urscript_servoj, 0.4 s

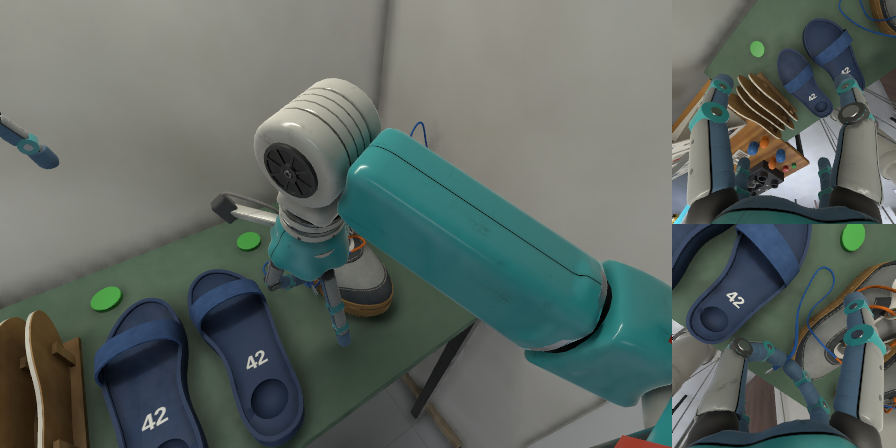R joints 2 0 -24 109 -4 -99 116, 356 -157 137, 21 0 -98, -5 -100 -1, 1, tips 0 -6 110, 80 0 120, 0 8 110, -86 0 117. L joints 74 30 -69 84 -101 89 -23, 479 88 312, 0 0 -100, 0 -100 0, 126, tips 0 73 123, 73 0 123, 0 -73 123, -73 0 123. Torso joints 665. Base. Head -36 44. Camera 142 -48 463, 58 -42 -70, -59 -81 0
servoj([0.0264, 0.0067, -0.4153, 1.9091, -0.0745, -1.7352, 2.0274]) # right
rq_move(253) # right
set_thumb([0.000, -0.006, 0.110]) # right
set_index([0.080, 0.000, 0.120]) # right
set_middle([0.000, 0.008, 0.110]) # right
set_ring([-0.086, 0.000, 0.117]) # right
servoj([1.2855, 0.5241, -1.2034, 1.4725, -1.7668, 1.5566, -0.4012]) # left
rq_move(0) # left
set_thumb([0.000, 0.073, 0.123]) # left
set_index([0.073, 0.000, 0.123]) # left
set_middle([0.000, -0.073, 0.123]) # left
set_ring([-0.073, 0.000, 0.123]) # left
set_torso([0.665])
set_base([0.000, 0.000, 0.0000])
set_head([-0.6286, 0.7754])

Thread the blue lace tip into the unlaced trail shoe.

servoj([0.0285, 0.0122, -0.4030, 1.9057, -0.0601, -1.7328, 1.9030]) # right
rq_move(254) # right
set_thumb([0.000, -0.005, 0.108]) # right
set_middle([0.000, 0.004, 0.107]) # right
